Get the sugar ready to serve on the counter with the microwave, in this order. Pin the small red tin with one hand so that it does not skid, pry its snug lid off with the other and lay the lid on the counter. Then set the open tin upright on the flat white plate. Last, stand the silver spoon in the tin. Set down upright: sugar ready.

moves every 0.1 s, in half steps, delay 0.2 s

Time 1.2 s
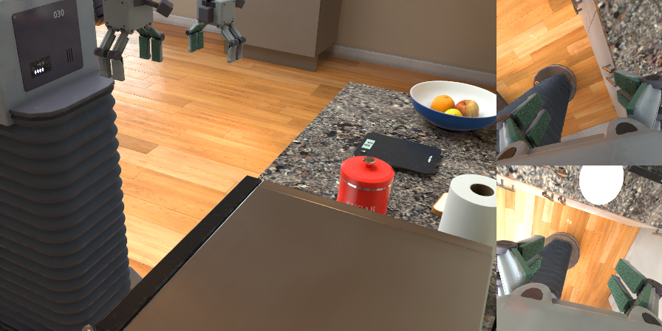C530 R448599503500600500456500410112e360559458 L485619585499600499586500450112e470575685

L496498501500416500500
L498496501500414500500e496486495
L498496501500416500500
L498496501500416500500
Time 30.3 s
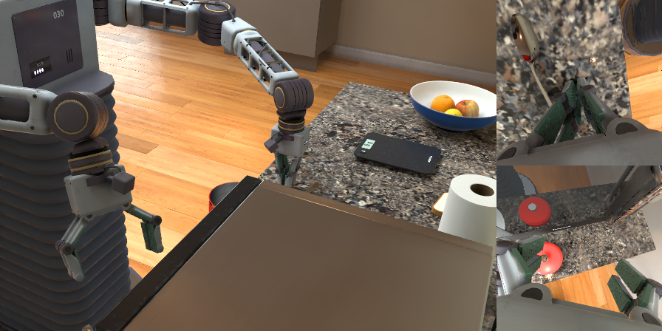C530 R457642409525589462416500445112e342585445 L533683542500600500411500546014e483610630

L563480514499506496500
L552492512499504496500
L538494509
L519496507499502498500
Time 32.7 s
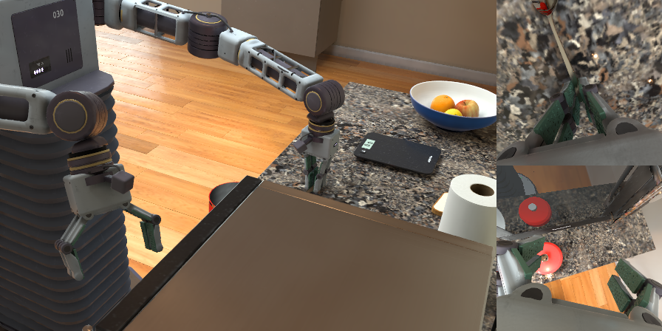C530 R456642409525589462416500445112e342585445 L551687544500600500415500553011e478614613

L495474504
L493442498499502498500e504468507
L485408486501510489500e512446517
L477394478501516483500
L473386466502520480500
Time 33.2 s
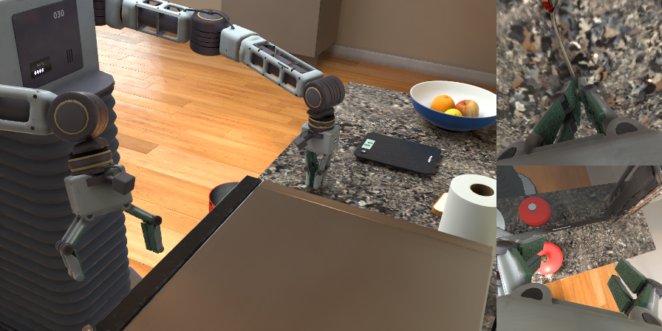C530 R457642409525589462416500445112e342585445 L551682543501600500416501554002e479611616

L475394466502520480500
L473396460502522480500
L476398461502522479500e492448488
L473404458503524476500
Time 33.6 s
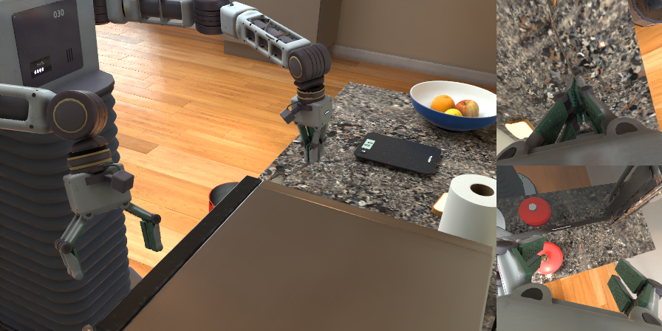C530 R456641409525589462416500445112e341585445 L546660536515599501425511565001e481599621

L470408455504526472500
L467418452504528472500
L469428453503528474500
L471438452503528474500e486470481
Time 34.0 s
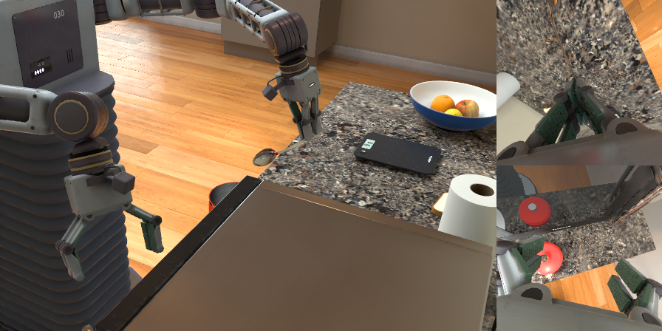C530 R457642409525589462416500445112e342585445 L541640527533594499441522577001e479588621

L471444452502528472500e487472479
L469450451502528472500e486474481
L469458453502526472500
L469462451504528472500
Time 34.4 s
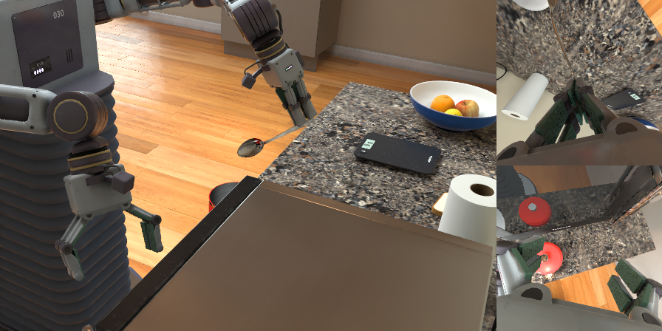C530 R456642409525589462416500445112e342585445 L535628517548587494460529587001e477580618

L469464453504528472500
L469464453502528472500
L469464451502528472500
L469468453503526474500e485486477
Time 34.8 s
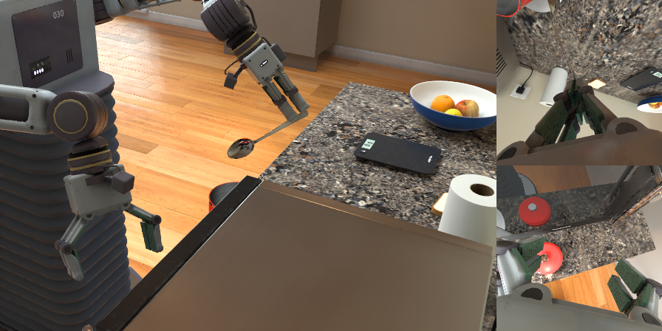C530 R456642409525589462416500445112e342585445 L528619505565574483488532594001e474576616

L469468453503526474500
L467468452504528472500
L467470453504528472500
L469472453502528472500
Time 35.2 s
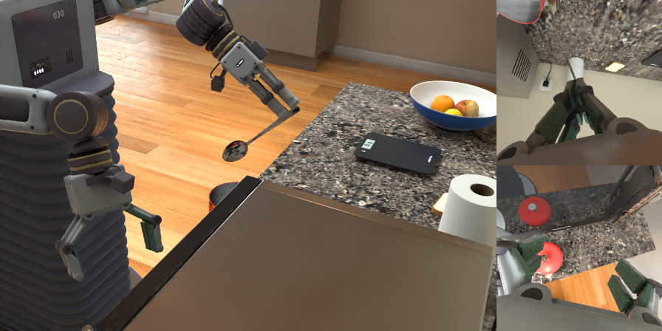C530 R456642409525589462416500445112e342585445 L522612494574561470513530595001e472572613

L469474453502528472500
L469478453502528472500e487494479
L467480452504528472500
L467480452505528474500
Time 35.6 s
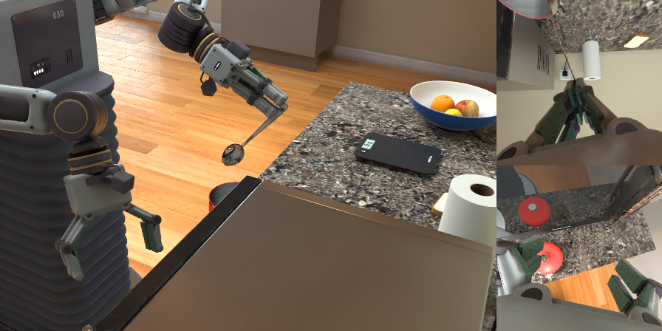C530 R456642409525589462416500445112e342585445 L515607483578545456538522590001e469570610

L468482455503526474500
L471484459501526475500
L474488464502522479500
L480490475503516482500
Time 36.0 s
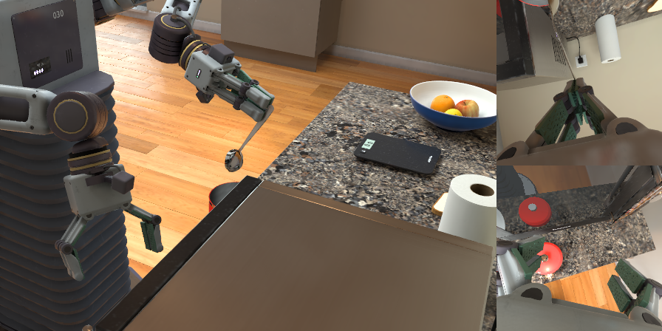C530 R456642409525589462416500445112e342585445 L509604472575531442558510581001e467569606

L485490484501512489500
L491492492500508494500
hold
hold
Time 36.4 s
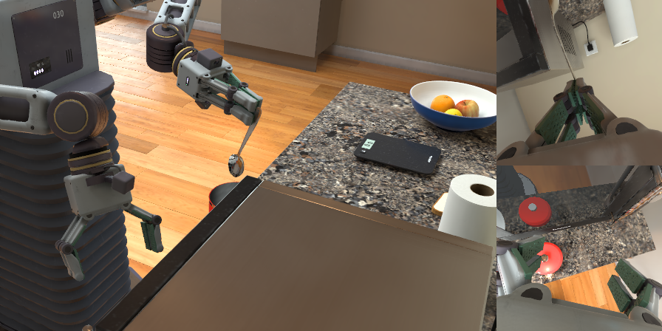C530 R456642409525589462416500445112e342585445 L505602465571523434568501573001e466569604

hold
hold
L499522504
L499550504
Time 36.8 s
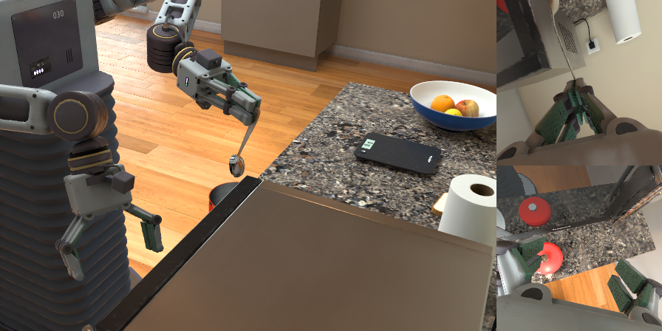C530 R456642409525589462416500445112e342585445 L504602464570522432570500571001e466569604

L499578504e507538481
L499590504e506544477
L499594502e506552477
L499594502e504554478
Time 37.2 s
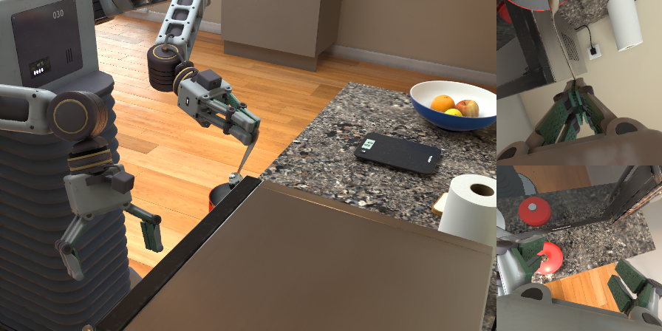C530 R456642409525589462416500445112e342585445 L504614464570522432570500572001e467574603

L499586504e504556478
L497576505e502552480
L499562504e499542484
L499548504
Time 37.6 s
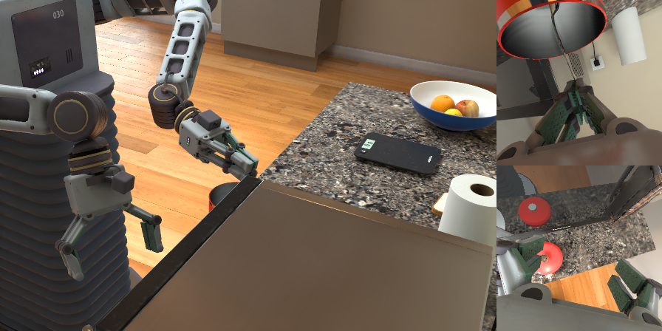C530 R456642409525589462416500445112e342585445 L505634464570522432570500572001e469584599

L499538504
L497528505
L497514503
L499502502
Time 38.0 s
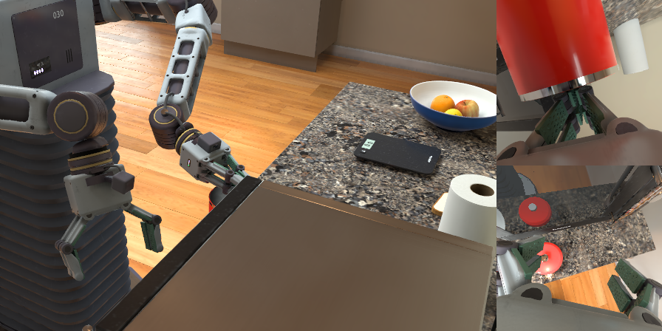C530 R456642409525589462416500445112e342585445 L505644464570522432570500572001e469590597

hold
hold
hold
L499496504500500500514
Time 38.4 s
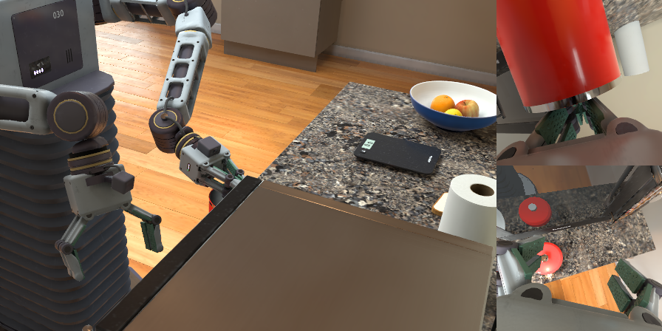C530 R456642409525589462416500445112e342585445 L504646464570522432570500572001e469592597

hold
hold
hold
L494488508
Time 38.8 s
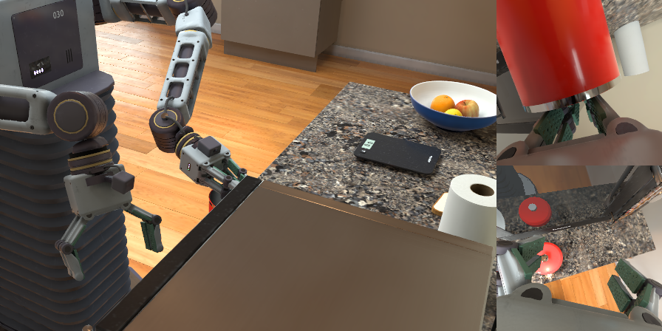C530 R456642409525589462416500445112e342585445 L505646464570522432570500572013e469592597

L481468520
L465454536500500500540
L447454554500500500540
L434458566500500500540e512458538
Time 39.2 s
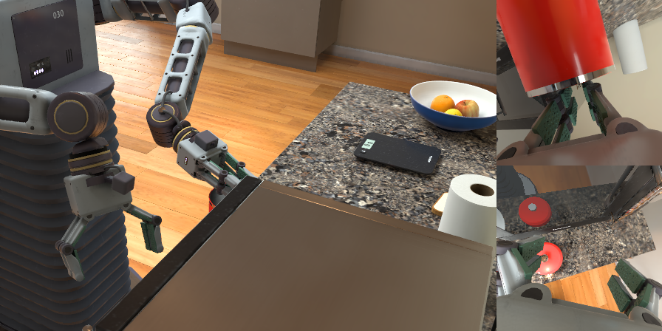C530 R456642409525589462416500445112e342585445 L502642467570522432570500571022e470590599

L427466570500498500540e509462537
L430472567500498500540e505468532
L437478561500500500539e504474528
L449480551e503480522
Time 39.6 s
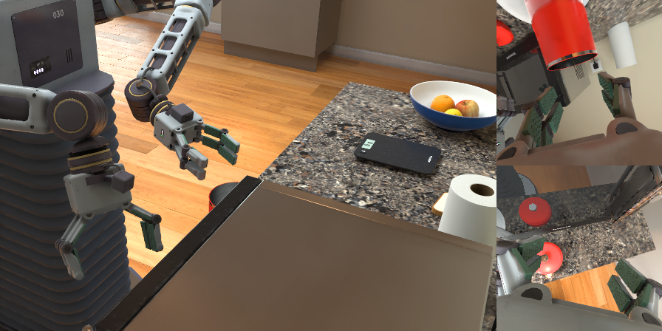C530 R456642409525589462416500445112e342585445 L488635480570522432570499572082e472580608

L460482541e503486516
L473490529e500492506
L486492515e500498500
Le499502496
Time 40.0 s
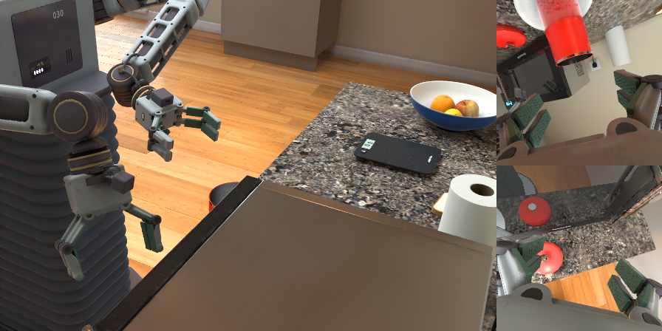C530 R456642409525589462416500445112e342585445 L479631490570522432570499571112e473575614

hold
hold
hold
hold
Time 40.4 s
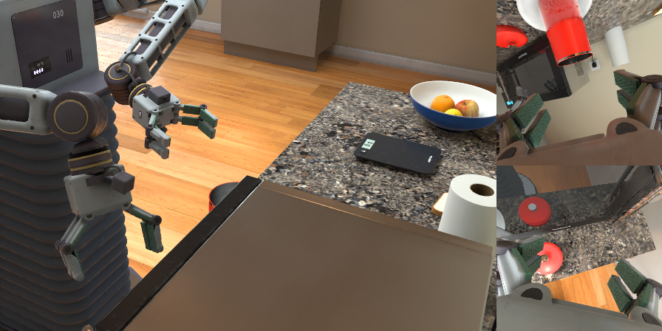C530 R456642409525589462416500445112e342585445 L478631490570522432570499572112e473574614

hold
hold
hold
hold
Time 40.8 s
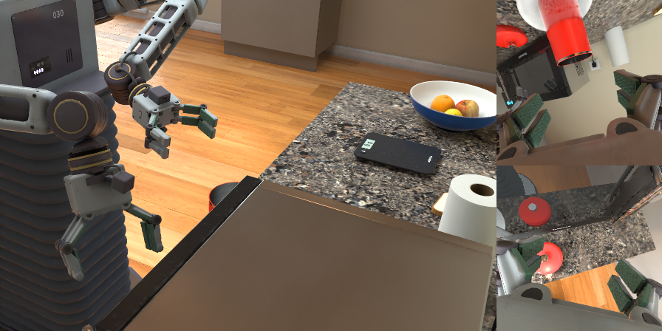C530 R456642409525589462416500445112e342585445 L478631491570522432570499572112e473574614

hold
hold
hold
hold
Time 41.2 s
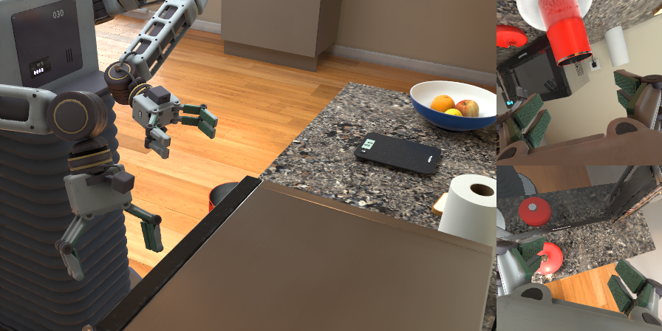C530 R456642409525589462416500445112e342585445 L478631490570522432570499572112e473574614

done
